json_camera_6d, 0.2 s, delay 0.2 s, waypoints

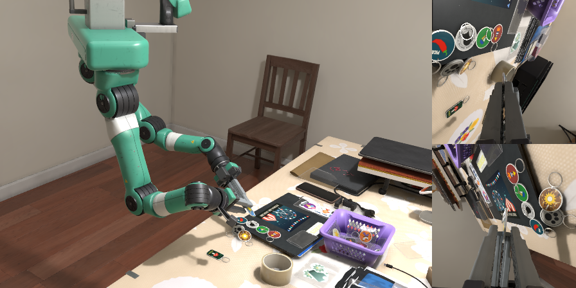R 91 195 1459, 58 23 78, -68 67 31, 19. L 93 186 1488, 47 72 -51, 68 -67 -31, 2. Base. Camera 831, 6 -93 -37
{"right": {"position": [0.091, 0.195, 1.459], "rotation": [0.449, 0.706, -0.547, -0.678, 0.668, 0.306], "gripper": 0.019}, "left": {"position": [0.093, 0.186, 1.488], "rotation": [0.562, 0.204, 0.801, 0.678, -0.668, -0.305], "gripper": 0.002}, "base": [0.000, 0.000, 0.000]}

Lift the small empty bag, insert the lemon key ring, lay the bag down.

{"right": {"position": [0.094, 0.196, 1.437], "rotation": [0.579, 0.548, -0.604, -0.580, 0.797, 0.168], "gripper": 0.019}, "left": {"position": [0.094, 0.185, 1.488], "rotation": [0.562, 0.203, 0.802, 0.677, -0.669, -0.305], "gripper": 0.000}, "base": [0.000, 0.000, 0.001]}
